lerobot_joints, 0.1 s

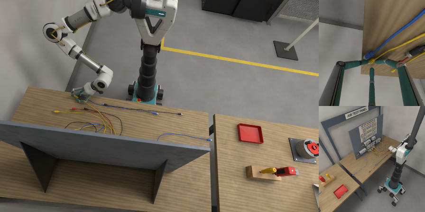R joints 42 62 -99 121 20 -106 94, 355 -466 819, 11 -73 -68, 93 -16 33, 23, tips 0 -18 199, 15 9 199, -15 9 199. Torso joints 456. Base. Camera 911 23 1964, -45 7 -89, -10 99 13
{"j1.pos": 42.0, "j2.pos": 62.4, "j3.pos": -98.8, "j4.pos": 121.0, "j5.pos": 20.4, "j6.pos": -106.0, "j7.pos": 93.9, "grip.pos": 13, "thumb_x.pos": 0.0, "thumb_y.pos": -18.5, "thumb_z.pos": 199.3, "index_x.pos": 15.3, "index_y.pos": 9.2, "index_z.pos": 199.0, "middle_x.pos": -15.2, "middle_y.pos": 9.1, "middle_z.pos": 199.4, "t1.pos": 456.1, "forward.pos": 0.0, "left.pos": 0.0, "turn_left.pos": 0.0}

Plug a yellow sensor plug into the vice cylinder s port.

{"j1.pos": 41.6, "j2.pos": 62.1, "j3.pos": -99.0, "j4.pos": 120.1, "j5.pos": 19.9, "j6.pos": -105.1, "j7.pos": 93.8, "grip.pos": 14, "thumb_x.pos": 0.0, "thumb_y.pos": -18.4, "thumb_z.pos": 199.3, "index_x.pos": 15.8, "index_y.pos": 9.4, "index_z.pos": 199.1, "middle_x.pos": -15.3, "middle_y.pos": 9.4, "middle_z.pos": 199.3, "t1.pos": 456.1, "forward.pos": -0.1, "left.pos": 0.0, "turn_left.pos": 0.0}
